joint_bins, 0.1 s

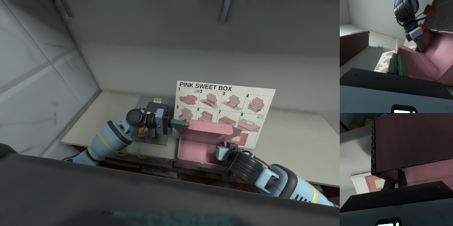R joints 34 47 -58 129 4 -79 68, 413 -206 871, 67 -1 -74, 1 100 0, 9. L joints 36 25 -37 103 112 -52 22, 408 -11 1023, 0 -100 0, -4 0 -100, 2. Torso joints 496. Base. Head 9 49. Camera 119 12 1418, 65 10 -75, 15 -99 0

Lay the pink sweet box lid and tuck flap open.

128 128 128 128 128 128 128 15 132 129 125 127 131 129 152 0 128 128 128 128 128 128
